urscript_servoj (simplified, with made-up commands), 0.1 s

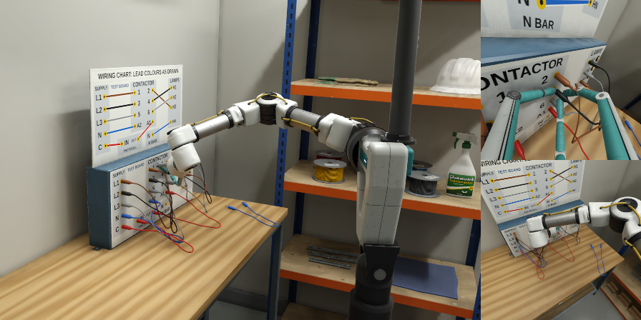R joints 106 40 -118 83 -139 95 39, 703 -466 1033, 38 -82 -42, -92 -28 -27, 15, tips 0 -20 200, 10 5 196, -10 4 196. Torso joints 361. Base. Camera 269 1229 1525, 10 -97 -24, -99 -11 5
servoj([1.8488, 0.6931, -2.0562, 1.4517, -2.4207, 1.6640, 0.6757])
rq_move(233)
set_thumb([0.000, -0.020, 0.200])
set_index([0.010, 0.005, 0.196])
set_middle([-0.010, 0.004, 0.196])
set_torso([0.361])
set_base([0.000, 0.000, 0.0000])

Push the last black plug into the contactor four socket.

servoj([1.8471, 0.6857, -2.0549, 1.4395, -2.4211, 1.6602, 0.6674])
rq_move(232)
set_thumb([0.000, -0.019, 0.200])
set_index([-0.011, -0.005, 0.188])
set_middle([0.010, -0.005, 0.188])
set_base([0.000, 0.000, 0.0003])
